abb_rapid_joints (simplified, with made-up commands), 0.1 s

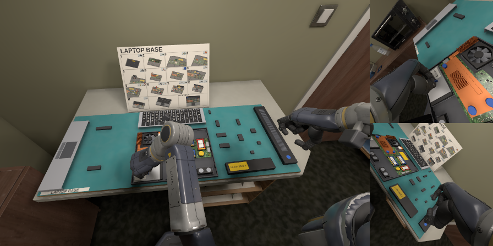R joints 88 55 -46 120 81 -105 -11, 350 -346 1040, 0 0 -100, 91 42 0, 13, tips 17 27 106, 17 66 108, 6 43 74, -10 40 66, -22 39 60. L joints -90 58 81 100 -95 -98 79, 365 102 894, -1 -1 -100, -1 -100 1, 0, tips 15 -42 124, 19 -54 125, 7 -53 125, -10 -43 56, -22 -42 51. Torso joints 571. Base. Camera 110 -10 1429, 65 -6 -76, -9 -100 0
T_ROB_R: MoveAbsJ [87.9,55.5,-45.6,119.6,81.3,-105.4,-11.0], v10, fine, tool0;
T_ROB_R: g_MoveTo 12.7;
T_ROB_R: Set_thumb [17.1,27.1,106.1];
T_ROB_R: Set_index [17.3,66.4,107.6];
T_ROB_R: Set_middle [6.4,43.3,74.2];
T_ROB_R: Set_ring [-10.2,40.4,65.9];
T_ROB_R: Set_little [-21.7,38.8,59.5];
T_ROB_L: MoveAbsJ [-90.4,57.6,81.4,99.6,-95.4,-97.9,79.4], v10, fine, tool0;
T_ROB_L: g_MoveTo 0.0;
T_ROB_L: Set_thumb [14.8,-41.7,124.0];
T_ROB_L: Set_index [19.0,-53.5,124.8];
T_ROB_L: Set_middle [6.6,-53.1,125.0];
T_ROB_L: Set_ring [-9.9,-43.0,55.7];
T_ROB_L: Set_little [-21.8,-42.1,50.7];
Set_torso [570.9];
Set_base [0.0,0.0,0.0];

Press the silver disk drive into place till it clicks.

T_ROB_R: g_MoveTo 12.8;
T_ROB_R: Set_thumb [17.0,27.1,106.1];
T_ROB_R: Set_index [16.9,66.2,107.4];
T_ROB_R: Set_middle [6.3,43.4,73.8];
T_ROB_R: Set_ring [-10.2,40.5,65.4];
T_ROB_R: Set_little [-21.4,38.7,59.6];
T_ROB_L: MoveAbsJ [-90.4,57.4,81.6,99.5,-95.1,-97.8,79.7], v10, fine, tool0;
T_ROB_L: Set_thumb [20.3,-78.4,103.0];
T_ROB_L: Set_index [19.1,-35.5,115.9];
T_ROB_L: Set_middle [4.1,-35.0,114.5];
T_ROB_L: Set_ring [-10.0,-43.3,55.6];
T_ROB_L: Set_little [-21.4,-42.2,50.6];
Set_base [0.1,-0.1,0.0];
